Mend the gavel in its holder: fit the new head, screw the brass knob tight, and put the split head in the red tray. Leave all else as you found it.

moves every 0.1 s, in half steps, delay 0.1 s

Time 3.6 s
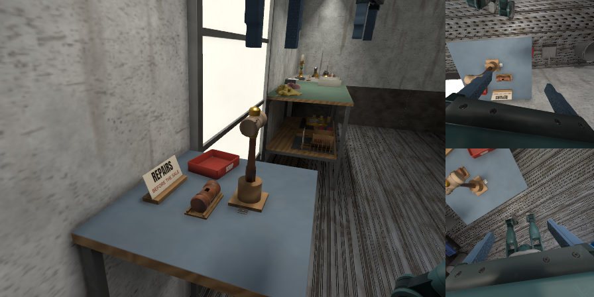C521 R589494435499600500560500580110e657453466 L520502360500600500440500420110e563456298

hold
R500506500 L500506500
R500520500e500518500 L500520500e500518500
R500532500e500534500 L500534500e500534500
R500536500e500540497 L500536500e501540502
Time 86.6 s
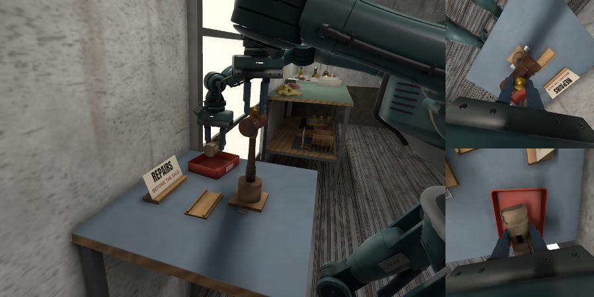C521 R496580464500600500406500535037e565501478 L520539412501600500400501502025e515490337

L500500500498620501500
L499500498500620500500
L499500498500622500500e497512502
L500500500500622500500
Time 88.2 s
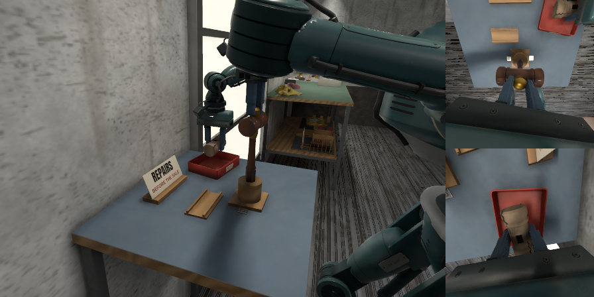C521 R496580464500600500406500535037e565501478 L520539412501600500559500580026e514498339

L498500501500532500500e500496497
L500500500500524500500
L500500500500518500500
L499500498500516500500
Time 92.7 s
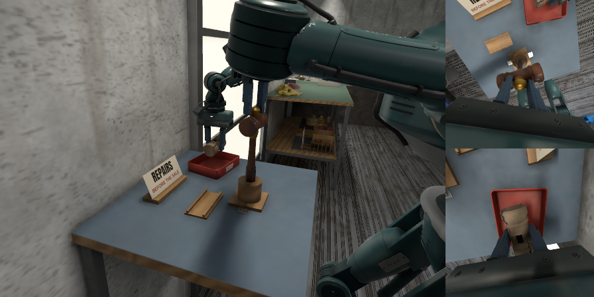C521 R496581464500600500406500535037e565501478 L520539412500600500581500558035e514499338

hold
R500502500 L501498502
R499512498 L501484502
R499526498 L502468499500500500518e504478502
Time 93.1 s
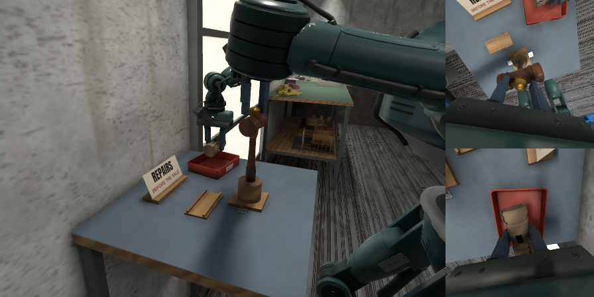C521 R496581464500600500406500535037e565501478 L520539412500600500581500558042e514499338

R499542498 L500446497e510452500
R499552498 L500432490e513442494
R499546498 L498430466e515440468
R500534500 L494440434e514450438
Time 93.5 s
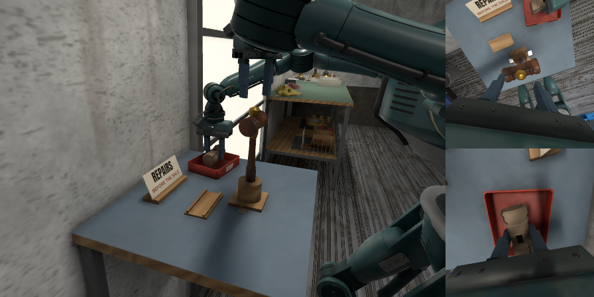C521 R495590463501600500406501535037e563506477 L520527411500600500582500558060e515491338

R500522500 L493450411e514466418
R500518500 L494460405e519470411
L494472428e518478432
L497484454e512488460
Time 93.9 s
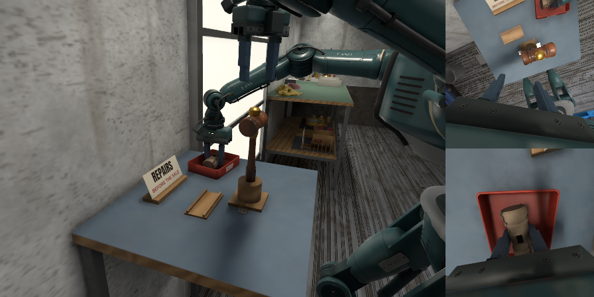C521 R495594463500600500406500535037e562510476 L518517393500600501581499558060e519482322

L498494481
L498498494
hold
hold
hold
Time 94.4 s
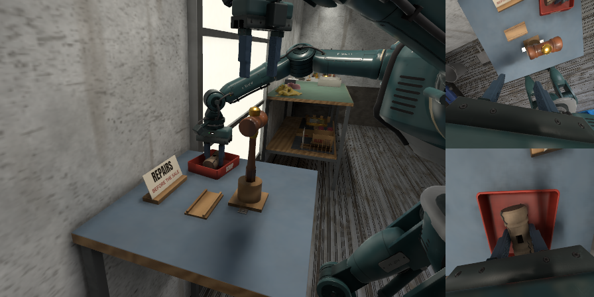C521 R495594463500600500406500535037e562510476 L518515389500600501582500558060e520481316

hold
hold
L498502504
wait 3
R500500500
hold
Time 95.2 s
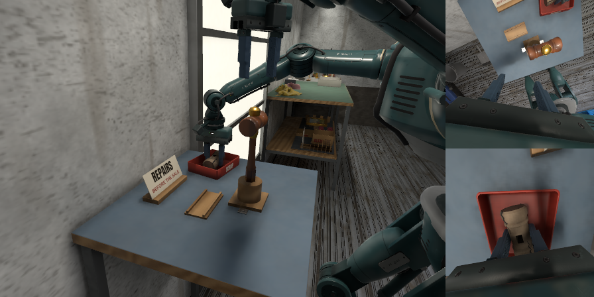C521 R495594463500600500406500535037e562510476 L518516389500600500581500558060e520481317

hold
hold
R500500500500500500513
hold
hold
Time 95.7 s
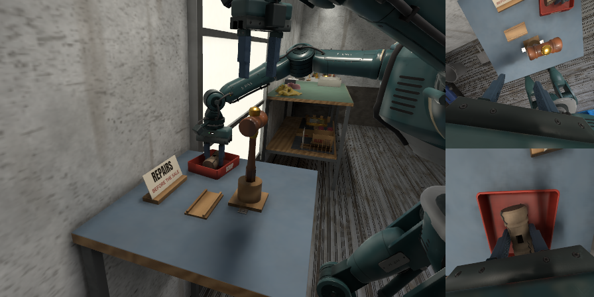C521 R495594463500600500406500535042e562510476 L518516389500600500581500558060e520481317

hold
R500496500
R500486500
R501466502498500501510
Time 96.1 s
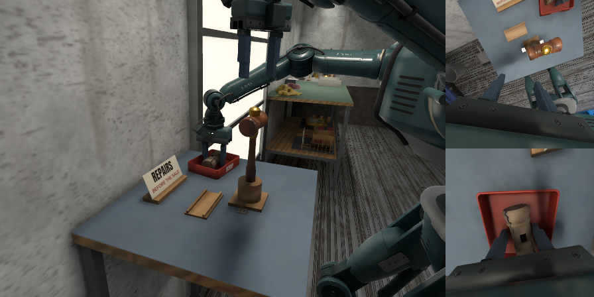C521 R495594463500600500406500535050e562510476 L518516389500600500581500558060e520481317

R500434500
R498408501
R500398500
R500408500
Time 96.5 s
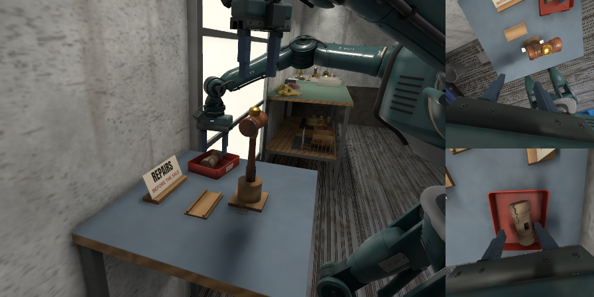C521 R495581464500600500406500535060e564502478 L518516389500600500581500558060e520481317

R500436500
R500464500
R500486500
hold
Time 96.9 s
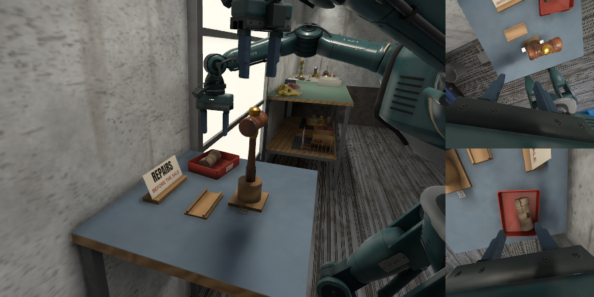C521 R495567463500600500406500535060e566495479 L518516389500600500581499558060e520481317

R500500500
hold
hold
hold
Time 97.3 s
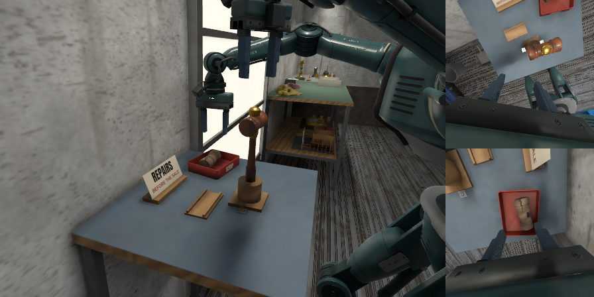C521 R495566463500600500406500535060e566494479 L518516389500600500581500558060e520481317

hold
hold
hold
hold
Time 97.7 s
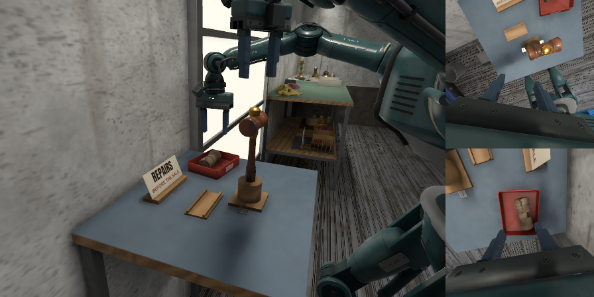C521 R495566463500600500406500535060e566494479 L518516389500600500581500558060e520481317

done
